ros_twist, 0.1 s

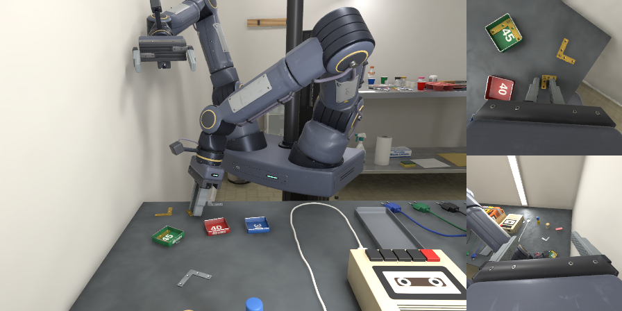R 470 -35 355, 53 75 -39, 82 -57 1, 110. L 465 27 15, 28 -12 -95, -42 -91 -1, 20. Camera 928 558 379, -72 -62 -31, -65 76 -3

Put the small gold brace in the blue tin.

right_twist: {linear: {x: 0.000, y: 0.000, z: 0.000}, angular: {x: 0.00, y: 0.00, z: 0.00}}
right_gripper: {position: 0.110}
left_twist: {linear: {x: 0.002, y: 0.007, z: 0.000}, angular: {x: 0.00, y: 0.00, z: 0.00}}
left_gripper: {position: 0.000}
